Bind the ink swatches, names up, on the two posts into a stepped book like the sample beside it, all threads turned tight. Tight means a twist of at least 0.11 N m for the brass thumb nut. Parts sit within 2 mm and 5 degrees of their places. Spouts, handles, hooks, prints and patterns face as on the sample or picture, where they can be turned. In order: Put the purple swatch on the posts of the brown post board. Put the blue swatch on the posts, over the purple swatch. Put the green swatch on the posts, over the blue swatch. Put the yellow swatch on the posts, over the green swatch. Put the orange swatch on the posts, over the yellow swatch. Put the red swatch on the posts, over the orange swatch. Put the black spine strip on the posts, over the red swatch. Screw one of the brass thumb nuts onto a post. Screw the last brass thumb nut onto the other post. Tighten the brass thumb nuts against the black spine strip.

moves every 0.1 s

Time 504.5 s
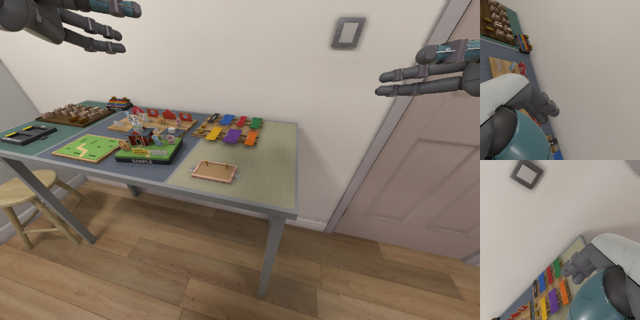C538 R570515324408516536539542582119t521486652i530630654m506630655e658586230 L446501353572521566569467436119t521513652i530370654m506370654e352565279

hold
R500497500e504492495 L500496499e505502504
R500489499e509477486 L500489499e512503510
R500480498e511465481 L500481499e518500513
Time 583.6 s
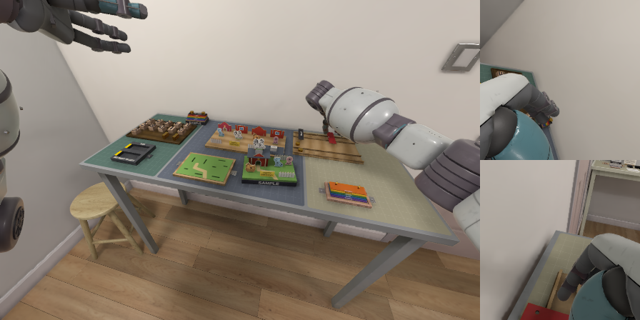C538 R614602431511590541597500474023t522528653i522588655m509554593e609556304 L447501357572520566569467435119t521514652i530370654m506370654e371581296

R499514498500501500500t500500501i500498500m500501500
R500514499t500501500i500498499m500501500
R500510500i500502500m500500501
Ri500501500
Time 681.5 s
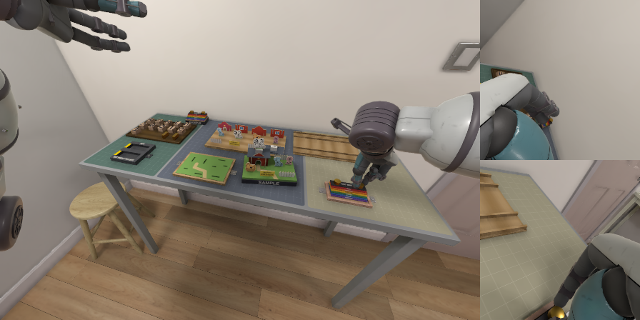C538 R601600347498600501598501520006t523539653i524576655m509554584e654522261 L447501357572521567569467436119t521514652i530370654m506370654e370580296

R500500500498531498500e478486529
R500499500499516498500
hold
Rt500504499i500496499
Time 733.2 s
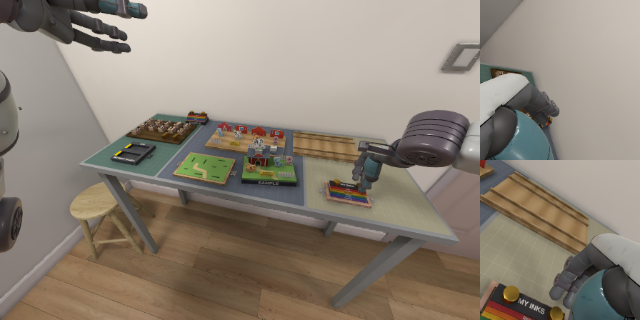C538 R600599346501600499529501596029t522533653i534582655m509583655e667531234 L447501357572520566569467435119t521514652i530370654m506370654e370580295

R502500500501462502500
R502500500500464502500e505501481 Le500499500
R502501500500466502500
R502500501500467502500
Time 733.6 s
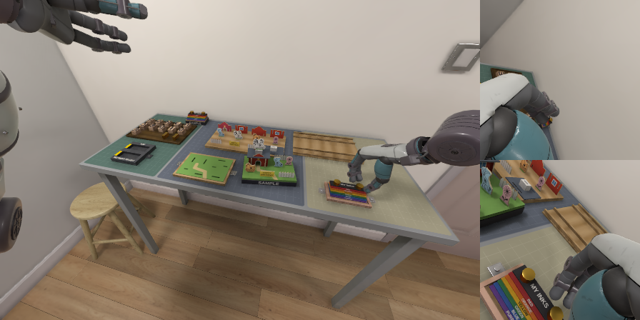C538 R601599346501600499474501597029t522533653i534582655m509583655e670533226 L447501357572520566569467435119t521514652i530370654m506370654e370580295

R502500500500468502500
R502499501500468501500
R501500501500467501500e497497512 Le500499500
R501500501500467501500
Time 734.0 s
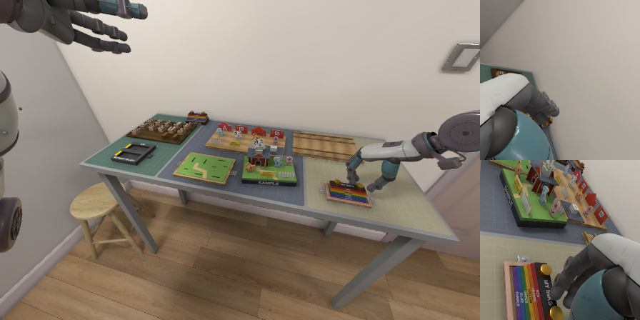C538 R601599346501600500432501573029t522533653i534582655m509583655e669533228 L447501357572520566569467435119t521514652i530370654m506370654e370580295

R501499502500466501500
R501500501499462501500e491502530
R501501501499458501500 Le503502502
R501500502499453501500
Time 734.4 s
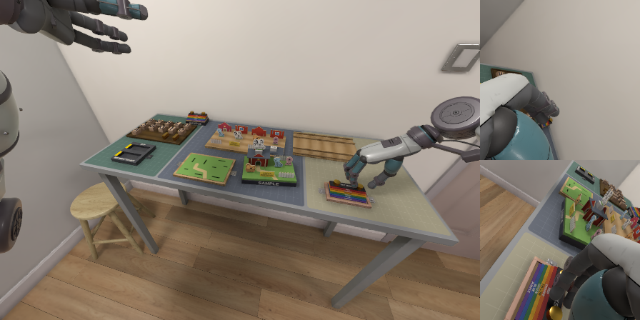C538 R602599347500600501403500525029t522533653i534582655m509583655e666534240 L447501357572520566569467435119t521514652i530370654m506370654e370581296

R500501503499449500500e479502550
R499500503499447500500
R499499502498446499500e471498553
R499499502498446499500e470496549
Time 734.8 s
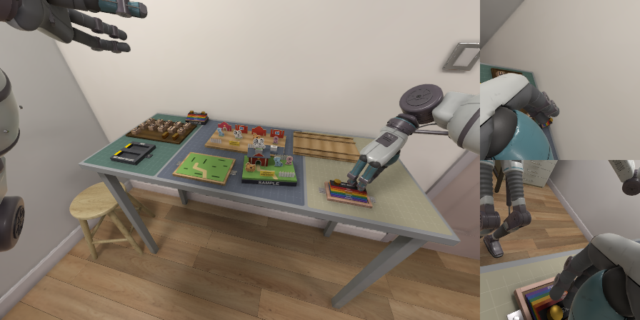C538 R602599347499600501414500450029t522533653i534582655m509583655e656535260 L447501357572521566569467436119t521514652i530370654m506370654e371580296

R498500502499446499500e471495543
R499503501499454499500
R499504501499468498500
R500506500499482498500
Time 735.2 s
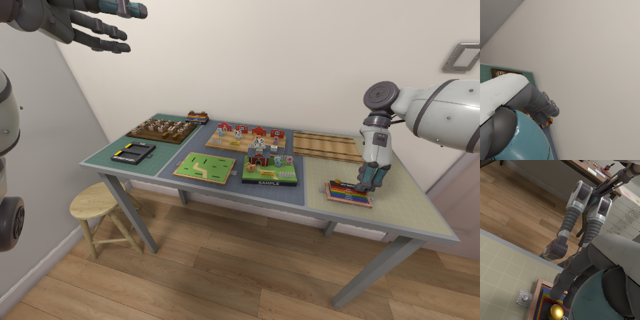C538 R602600348499600501463500407029t522533653i534582655m509583655e647534273 L447501357572521566569467436119t521514652i530370654m506370654e371581296

R500503500499493499500
Re498497502
hold
hold
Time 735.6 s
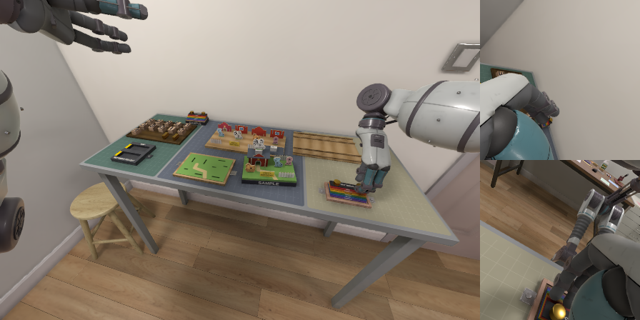C538 R602601348500600500469500405029t522533653i534582655m509583655e646534275 L447501357572520566569467435119t521514652i530370654m506370654e371581296

Rt500503500i500496500m500496500
Rt500505500i500494500m500494500
Ri500494500m500494500
Rt500504500i500494500m500494500
